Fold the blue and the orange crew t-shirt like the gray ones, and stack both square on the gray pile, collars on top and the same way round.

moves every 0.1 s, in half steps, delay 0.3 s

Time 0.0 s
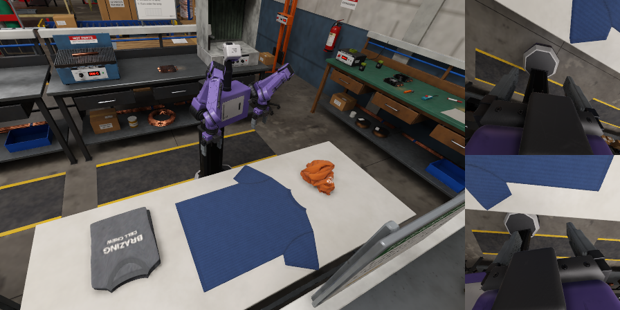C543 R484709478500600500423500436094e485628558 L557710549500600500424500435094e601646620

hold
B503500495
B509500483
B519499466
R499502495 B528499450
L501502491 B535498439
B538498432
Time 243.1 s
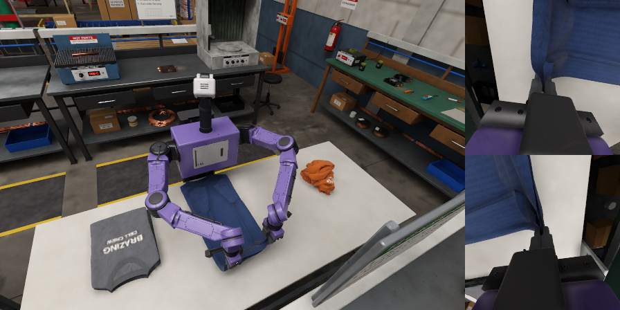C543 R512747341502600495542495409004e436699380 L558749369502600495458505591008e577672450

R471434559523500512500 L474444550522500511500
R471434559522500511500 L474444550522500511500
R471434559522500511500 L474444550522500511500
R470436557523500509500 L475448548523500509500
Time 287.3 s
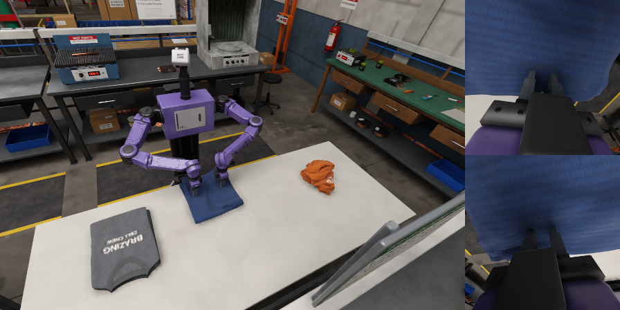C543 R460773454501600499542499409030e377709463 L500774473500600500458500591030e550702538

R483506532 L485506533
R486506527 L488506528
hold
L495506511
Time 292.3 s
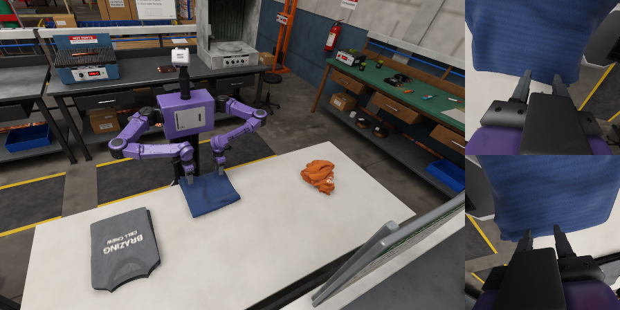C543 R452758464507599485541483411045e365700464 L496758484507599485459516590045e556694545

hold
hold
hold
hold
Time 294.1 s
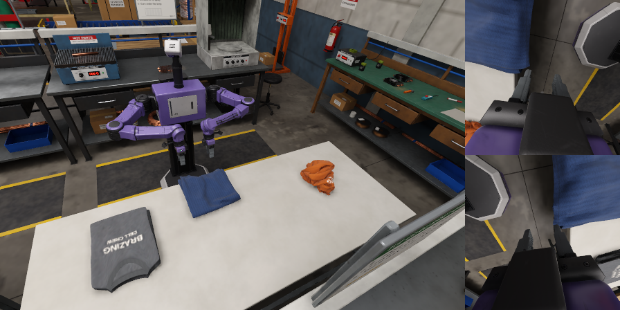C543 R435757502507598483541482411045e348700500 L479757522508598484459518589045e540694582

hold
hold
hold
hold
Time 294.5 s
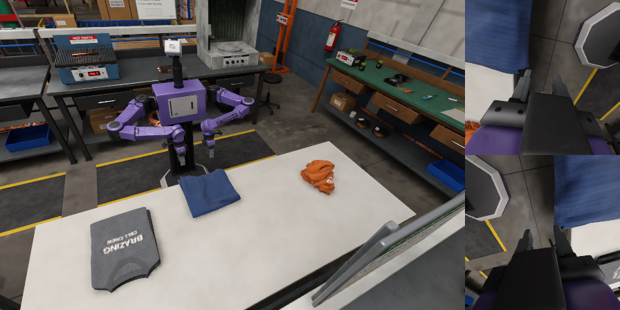C543 R435758501507598484541483411045e347700502 L479758521507599484459517589045e539694584

hold
R498502499495500497503 L500502500495500497503
R496504502487500494507 L501504503487500494507
R493510500477500491500 L500508504478500489500
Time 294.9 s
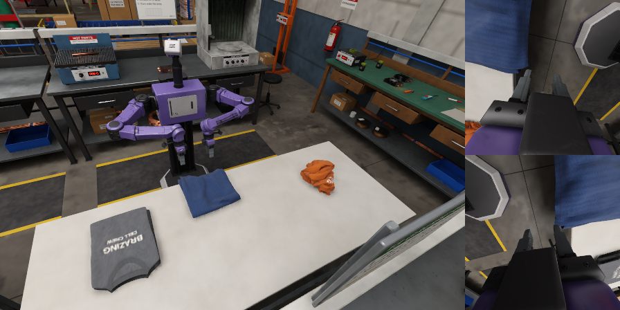C543 R435757501507598484541482411045e348700502 L479757522508598484459517589045e539694584

R493514500471500487505 L500512504471500487505
R491516499465500484500 L500516504465500484500
R490516501462500482505 L500516504461500483504
R492516502462500482500e474528512 L498516503461500483500
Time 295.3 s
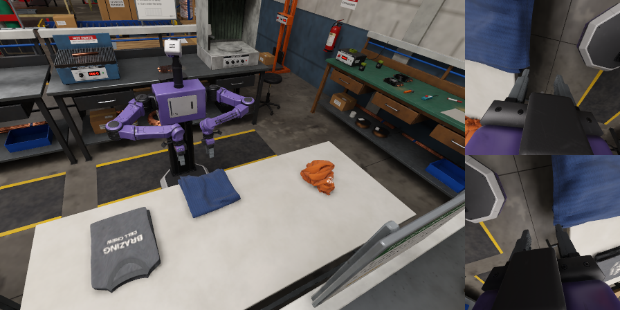C543 R434758501510597477541475412057e346700502 L479758522511597478460525588057e540694584

R493518500460500481504 L498516503461500483505
R493518500462500482500e487524511 L499518502461500483500e496518495
R494520499462500482505e484532511 L499520502461500483504e495530497
R496518500462500482500e488536512 L499520502461500483500e494542494
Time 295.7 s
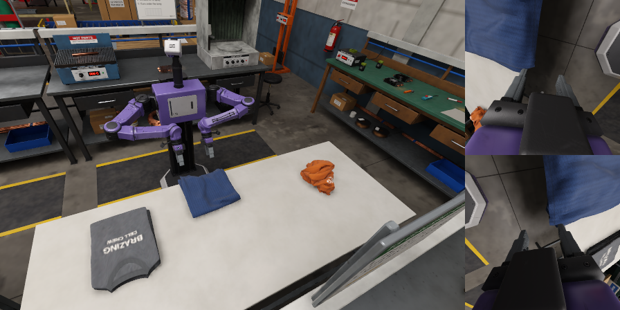C543 R433761501519589459538455419066e342702504 L479761523519589459463545581066e540694585

R497520501459500482500e491542511 L502520501459500482503e494548491
R497520501459500482500e495542511 L499520502459500482500e490550489
R497520501459498482505e498540511 L500520500459500482500e487550490
R498520499460498481500e500540512 L500520500461500483500e485552491
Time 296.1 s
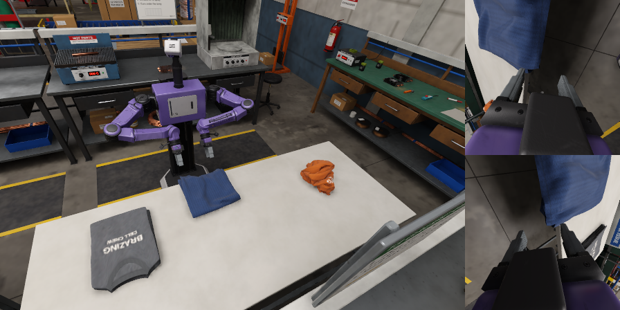C543 R432764501527577442532436430071e339707506 L479764523527577442468564570073e540698585

R497522498462500482500e503540511 L500522500462500482505e484556492
R497522498462500482500 L500522500460500481500e482558491
R498524499462500482505e520532503 L501522498460500481500e479562496
R500524500462500482500e551504482 L501524498459500482500e478564501
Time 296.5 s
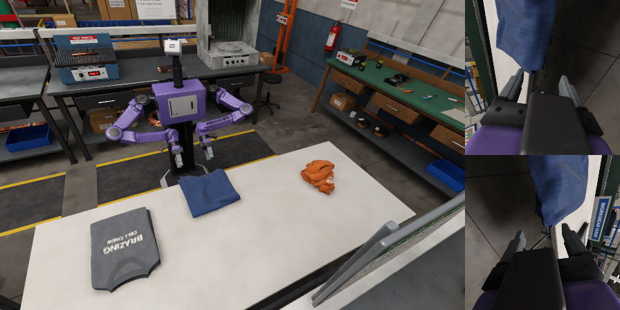C543 R432767501534560427525420446076e339714507 L479767523534560428474580555078e538706583

R501524498459500482500e580484469 L501524498459500482505e479566504
R500524496459500482500e594482466 L503526499461500483500e476560502
R500524496461498483503e589494477 L501526498461502483500
R500520496467498485500e573506488 L501522498467502485500
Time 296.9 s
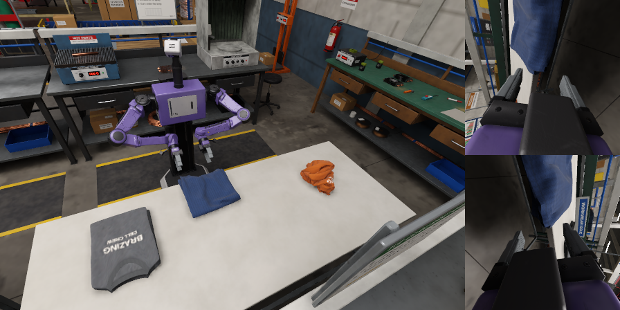C543 R431771501538541417517409463081e341718508 L480771523539541417483591537083e535715582

R501516498472498488500e553516497 L498516499473502486500
Re532514501 L500510500482500491500
R502506501
hold
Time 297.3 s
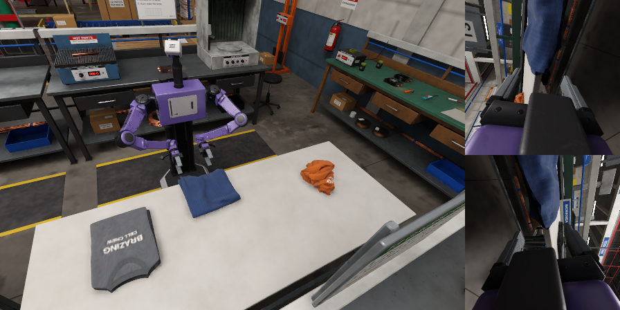C543 R431775500541520411509402482084e355717503 L480775522541520411491598518083e531723582

hold
hold
hold
R503502490498502499503e508498498 L504502493500500500503
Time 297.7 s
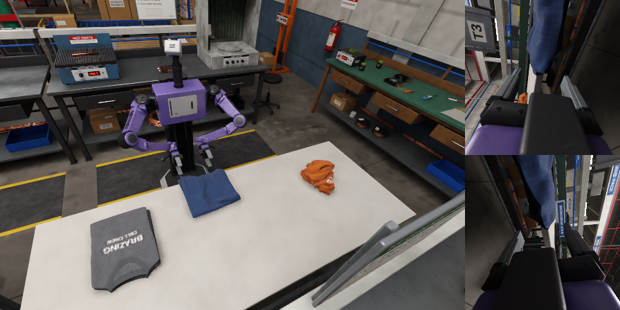C543 R432776500542514410506401487084e359718503 L480776522542514410494599512083e529726582

R507504481497502498507e518490494 L510504483498500499508
R514508466495500497500e533482492 L519508469497500498500
R520510456493500496503e544474489 L523510458495500497503
R522508448e551468489 L528510449493500496500
R524506445495500497500e556462489 L528506447
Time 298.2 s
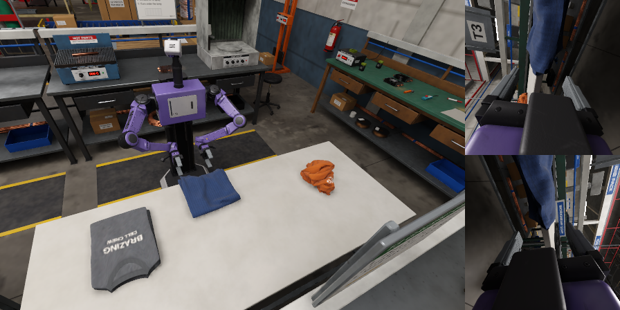C543 R432776499542513410506401488091e360718503 L481776522542514410494599512091e529726581

R525502443e559456491 L527504444e503496499
R525500443e561452492 L525500443e508514521
R525498443e563450496 L525500443e513534543
R527498444e561452500 L526500446e512548557
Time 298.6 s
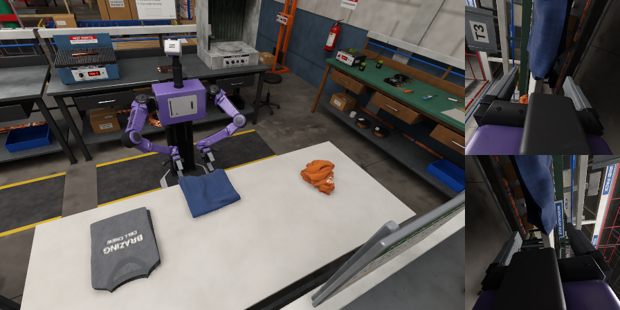C543 R435777492542510410504400491094e367714502 L484778515542510410496599509094e529725580

R523498451e555458503 L525500452e509548555
R518498459500502500500e545468504 L523500462e505540545
L515500476e503526530
R506500487
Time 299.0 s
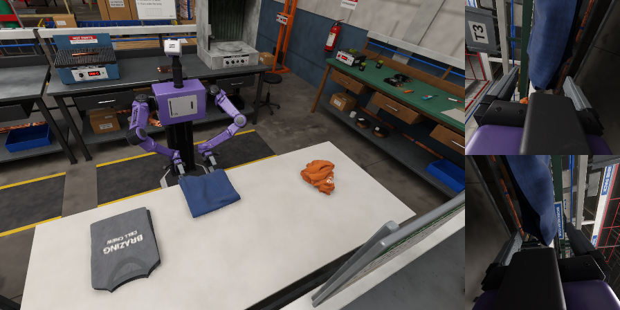C543 R439778483542509410503400492094e376706501 L488778506542509410496600509094e530728585

hold
hold
hold
hold
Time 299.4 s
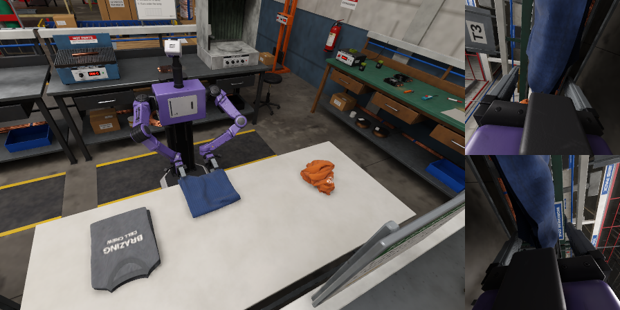C543 R441777478541509409503400492094e381702501 L491778501542510410496600509094e531733590

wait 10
R500498500500500500490 L500500500498500499490
R499496502 L500496500
R499492502500500500490e509486501 L499492502500500500489
R499488502e513478501 L498486503
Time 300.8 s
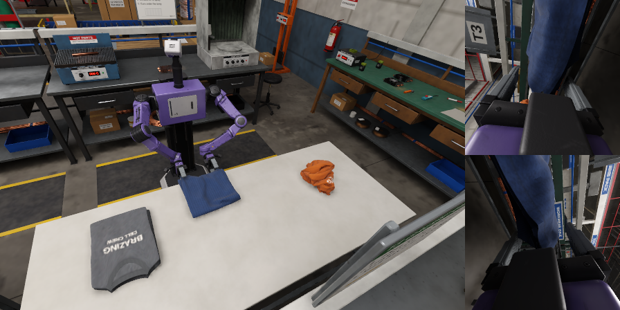C543 R441777478541509409503400492093e382702501 L491778501542510410496600509092e531733590

R501486503500500500489e520474503 L500484504500500500489
R501484503e515476502 L501484503
R501484503500500500489e517478503 L499484502500500500489
R499486502e511480502 L499484502
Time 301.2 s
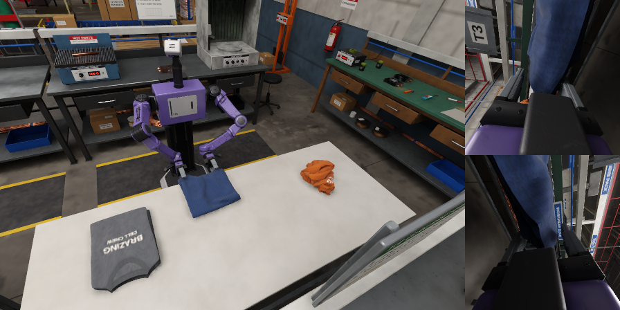C543 R441776478541509409503400492062e382701501 L491776501542509410496600509062e531733590

R499488502500500500490 L499488502500500500489
R499490502500500500489 L499490502
R499494502500500500490 L500494500500500500490
hold
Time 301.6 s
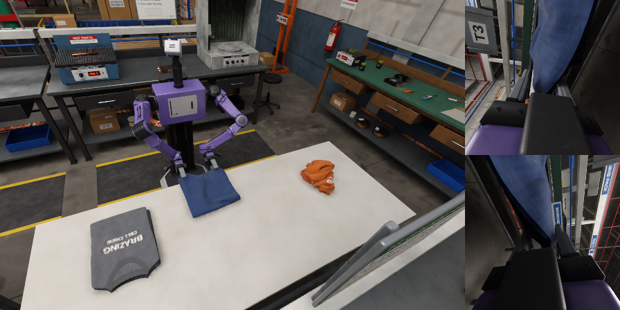C543 R441774478541509409503400492041e385697502 L491774501542509410496600509040e532732591

R500500500500500500490 L500502500500500500490
R500504500 L500504500
R500506500500500500490 L500506500500500500490
R500506500500500500490 L500506500500500500490
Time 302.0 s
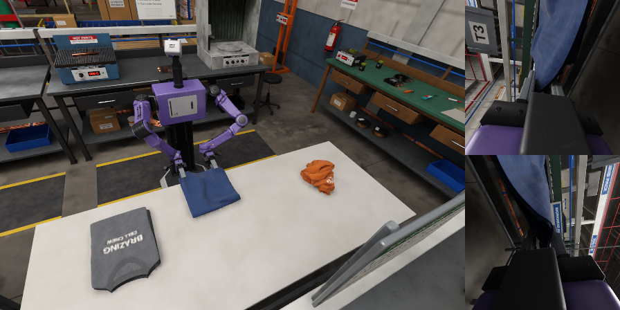C543 R441773478541509409503400492021e385696502 L491773501542509410496600509020e532732591

R500504500500500500494 L500504500500500500495
R500502500500500500494 L500502500500500500495
R500502500500500500495
R500500500500500500495
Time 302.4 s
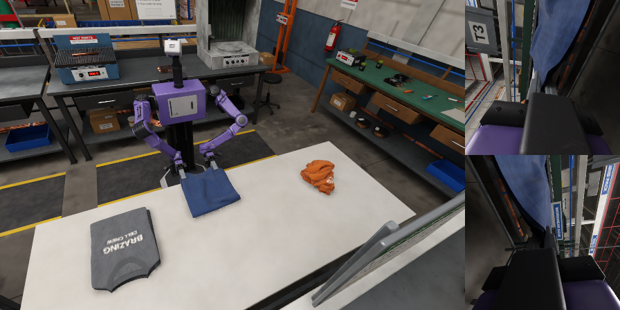C543 R441774478541509409503400492009e385697502 L491774501542509410496600509011e532732591

hold
R500500500
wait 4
R500490500504500500500 L500492500503500502500
R501480498508500502500 L501480498507500504500
R500464496515500507500 L502464497515500507500
R501452494520500510500 L503452495520500510500
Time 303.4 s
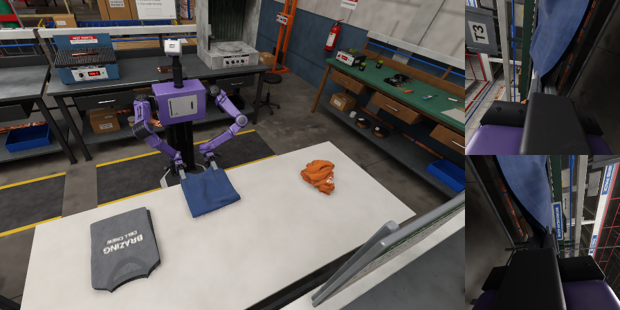C543 R441774478541509409504400492009e385697502 L491774501542509410496600509009e532732591

R502442492524500510500 L504442493526500511500
R502438492526500511500 L504438493526500511500
R502436492528500512500 L504436493528500512500
R502436492528500512500 L504436493528500512500
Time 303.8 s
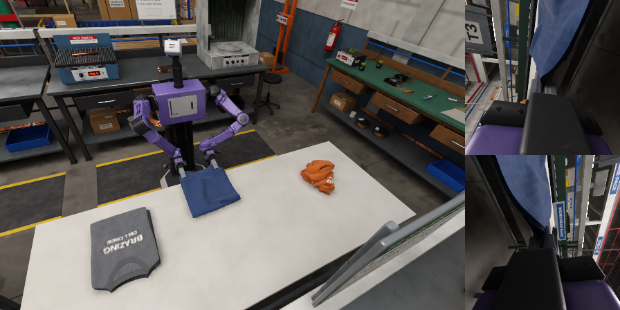C543 R441769478541517410507401484009e385689502 L491769501542518411493598516009e534729591

R502436492528500512500 L504436493527500514500
R502436492528500512500 L503436490527500514500
R503436490528500512500 L503436490525500513500
R503436490528500512500 L505436489528500512500
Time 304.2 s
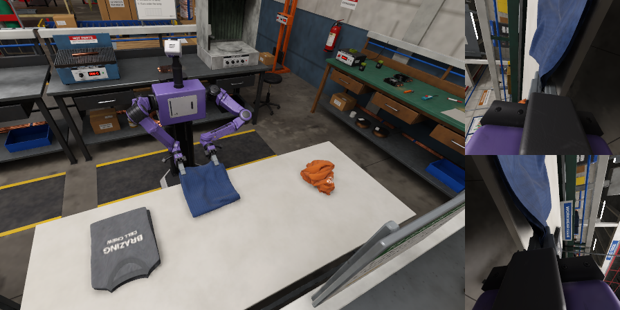C543 R442759476539532414513405471009e382671505 L492759500540533415486594530009e538722591

R505436489528500512500 L505436489528500512500
R506436490528500512500 L505434489528502512500
R506436490528500512500 L505434489528502512500
R506436490528500512500 L506434490528500512500
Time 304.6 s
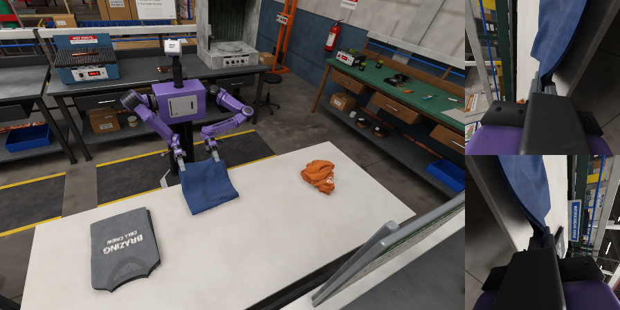C543 R442750475537547420519412457009e376656511 L493750498538547420480588543009e540715590

R506436490528500512500 L506436490527500514500
R505436489528500512500 L505436489527500514500
R503436490528500512500 L505436489527500514500
R505434491528500512500 L503436490528500512500
